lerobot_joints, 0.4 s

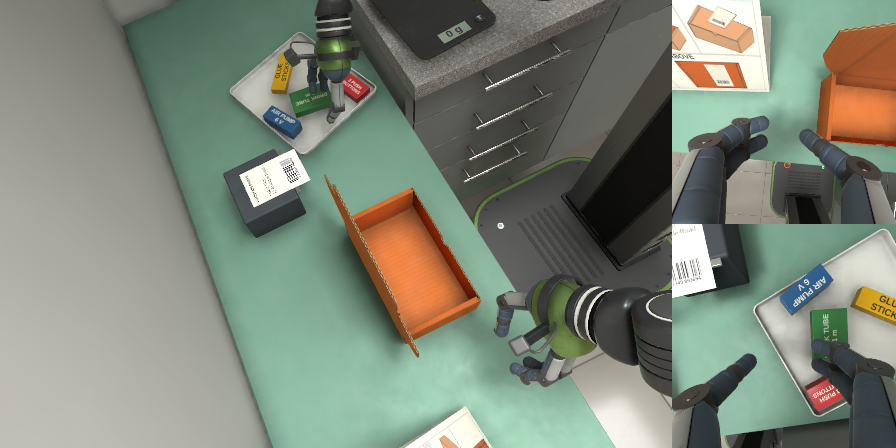R joints 26 6 93 44 -97 70, 530 -340 887, 29 -2 -96, -11 -99 -1, 60, tips 0 -39 145, 12 38 147, -12 38 147. L joints 11 -4 117 44 -99 84, 492 213 967, 34 0 -94, 0 -100 0, 33, tips 0 26 145, 12 -24 146, -12 -25 147. Torso joints 713. Base. Camera 669 244 1656, -6 -40 -91, -90 42 -13
{"right_j1.pos": 26.1, "right_j2.pos": 5.6, "right_j3.pos": 93.1, "right_j4.pos": 44.0, "right_j5.pos": -96.9, "right_j6.pos": 70.2, "right_grip.pos": 47, "right_thumb_x.pos": 0.0, "right_thumb_y.pos": -39.0, "right_thumb_z.pos": 145.5, "right_index_x.pos": 11.5, "right_index_y.pos": 37.8, "right_index_z.pos": 146.8, "right_middle_x.pos": -11.5, "right_middle_y.pos": 37.7, "right_middle_z.pos": 146.7, "left_j1.pos": 10.8, "left_j2.pos": -4.3, "left_j3.pos": 117.2, "left_j4.pos": 43.7, "left_j5.pos": -98.6, "left_j6.pos": 84.4, "left_grip.pos": 26, "left_thumb_x.pos": 0.0, "left_thumb_y.pos": 25.7, "left_thumb_z.pos": 145.3, "left_index_x.pos": 11.5, "left_index_y.pos": -24.5, "left_index_z.pos": 146.3, "left_middle_x.pos": -11.5, "left_middle_y.pos": -25.0, "left_middle_z.pos": 146.5, "t1.pos": 713.4, "forward.pos": 0.0, "left.pos": 0.0, "turn_left.pos": 0.0}

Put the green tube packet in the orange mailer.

{"right_j1.pos": 32.7, "right_j2.pos": 14.0, "right_j3.pos": 82.4, "right_j4.pos": 40.9, "right_j5.pos": -103.7, "right_j6.pos": 69.4, "right_grip.pos": 48, "right_thumb_x.pos": 0.0, "right_thumb_y.pos": -39.3, "right_thumb_z.pos": 145.5, "right_index_x.pos": 11.5, "right_index_y.pos": 38.7, "right_index_z.pos": 146.9, "right_middle_x.pos": -11.5, "right_middle_y.pos": 38.0, "right_middle_z.pos": 146.8, "left_j1.pos": 10.8, "left_j2.pos": -4.4, "left_j3.pos": 117.2, "left_j4.pos": 43.7, "left_j5.pos": -98.6, "left_j6.pos": 84.3, "left_grip.pos": 26, "left_thumb_x.pos": 0.0, "left_thumb_y.pos": 25.8, "left_thumb_z.pos": 145.3, "left_index_x.pos": 11.5, "left_index_y.pos": -24.6, "left_index_z.pos": 146.2, "left_middle_x.pos": -11.5, "left_middle_y.pos": -25.4, "left_middle_z.pos": 146.5, "t1.pos": 713.4, "forward.pos": -0.1, "left.pos": -0.1, "turn_left.pos": 0.0}
